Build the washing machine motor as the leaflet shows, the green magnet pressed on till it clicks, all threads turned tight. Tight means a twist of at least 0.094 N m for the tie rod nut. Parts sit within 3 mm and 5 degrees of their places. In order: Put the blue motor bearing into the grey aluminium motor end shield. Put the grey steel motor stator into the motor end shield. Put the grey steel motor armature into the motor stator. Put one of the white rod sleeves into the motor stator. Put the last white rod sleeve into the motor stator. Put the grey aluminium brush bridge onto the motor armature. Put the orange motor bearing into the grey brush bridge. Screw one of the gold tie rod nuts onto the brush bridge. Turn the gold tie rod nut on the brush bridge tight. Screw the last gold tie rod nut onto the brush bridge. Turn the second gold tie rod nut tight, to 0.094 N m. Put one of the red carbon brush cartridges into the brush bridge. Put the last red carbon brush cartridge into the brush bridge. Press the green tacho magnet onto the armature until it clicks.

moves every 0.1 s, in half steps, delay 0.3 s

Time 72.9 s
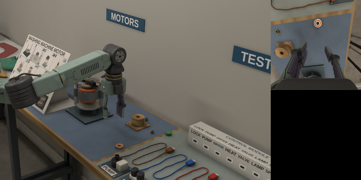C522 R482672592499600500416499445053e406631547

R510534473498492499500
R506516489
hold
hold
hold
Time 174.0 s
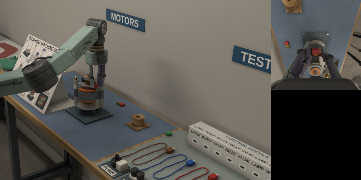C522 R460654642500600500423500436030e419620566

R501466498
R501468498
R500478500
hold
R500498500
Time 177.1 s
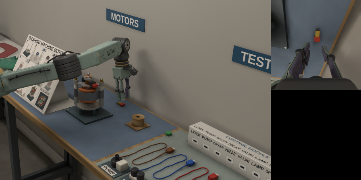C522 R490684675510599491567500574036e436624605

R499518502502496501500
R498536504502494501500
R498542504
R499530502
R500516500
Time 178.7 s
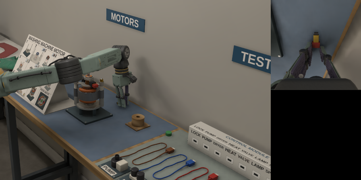C522 R490692676510599491567500574021e437628604

R500492500500496500500
R499478502500492500500
R493464501500478500500
R486456501500454500500
R477452501500432500500
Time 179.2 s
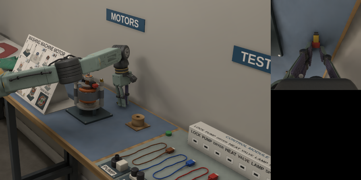C522 R490690676510599491565500576021e436627604

R465444502500416500500
R455440503500408500500
R451438503499404502500
R449438502499402502500
R445438501499402502500
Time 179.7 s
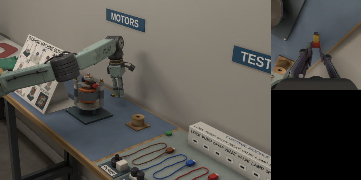C522 R482676676514599499509500600021e433621596

R447436501500402500500
R451430503499402502500e497504485
R456432502499404502500
R452436502499402502500
R442446499500402500500
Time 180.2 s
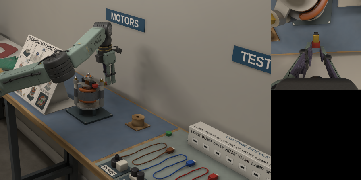C522 R470661676511599509435500576021e431619589

R428458496500402500500
R412476492499402502500
R398494487499404502500e495508479
R403510483499412502500e492506476
R423518479499426502500e489500474
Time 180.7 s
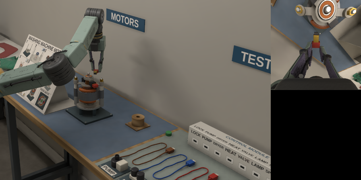C522 R452647675499599514401501490021e431622587

R454526485499448502500e491498479
R480530491499472502500e494502486
R495526497
hold
hold
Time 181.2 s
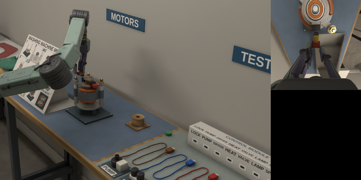C522 R435651671492599511422501437021e429622581

hold
R504504497
R507506495502498501500
R508504493
R506502492500500500500
R506500492
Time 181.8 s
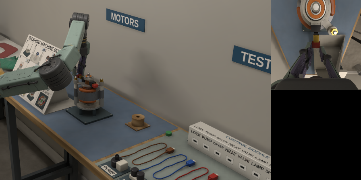C522 R435653671492599511422500437021e429623580

R506500492
hold
R502500496
hold
hold
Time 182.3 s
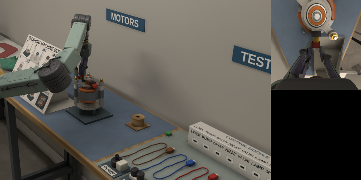C522 R437654669491599511423500437021e428625579

R503500495
R506500492
R508500489
R508500489
R508500489
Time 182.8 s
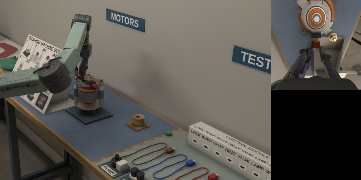C522 R438654668491599511423500437021e428625578

R507500490
R506500494
hold
hold
R504500497500500500510
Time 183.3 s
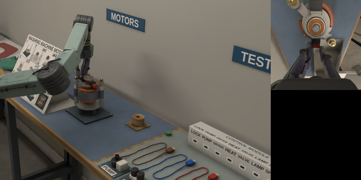C522 R440654666491599511423500437021e428626576

R504500497500500500509
hold
hold
hold
hold
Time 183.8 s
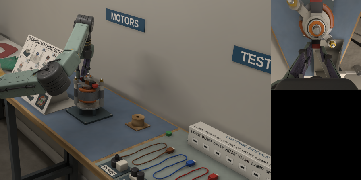C522 R440654665491599511423500436030e428626576

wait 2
R500486500500500500512
R500470500
R500456500
R501448498
R502456496498502499500
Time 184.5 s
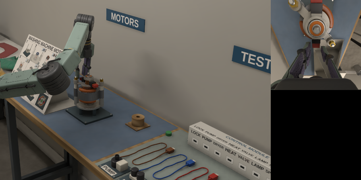C522 R440651665491599511423500436034e427624577

R502470496
R501486498
hold
hold
hold
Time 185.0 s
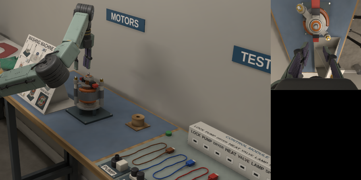C522 R441642665491599511422500437042e426619579

B500496500
B500489500
B500481500
B500475500
B500469500
B500464500
B500461500
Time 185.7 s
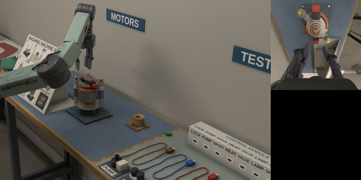C522 R444642661492599511422500437042e431619573

B500459500
R500498500 B501459500
B501461500
B500465500
B500469500
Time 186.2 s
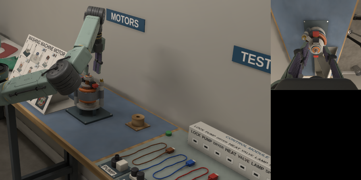C522 R456642646492599511422500437042e444619558

B500475500
B500482500
B500490500
hold
hold
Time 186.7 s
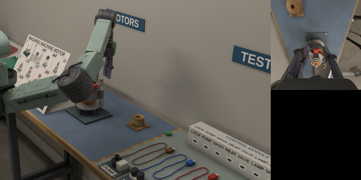C522 R467641633491599511422500437042e452619548

R516510495498500499500 B500500500
R537522486495500497500
R567538476494502494500e497498494
R586550471492502494500e491490491
R597554466490502493500
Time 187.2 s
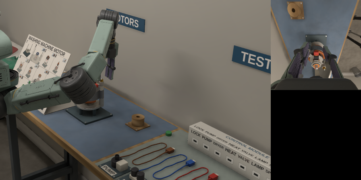C522 R470643631492599510422500437042e454620545

R606558463492500494500
R609560465497500494500
R608562467498500495500
R609564465497500496500
R606564466497500496500
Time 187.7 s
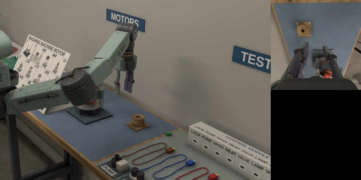C522 R494656623496600503422499438042e456623546

R608564467497500496500
R605562467
R596560469497498496500
R578554476
R556542484498500495500
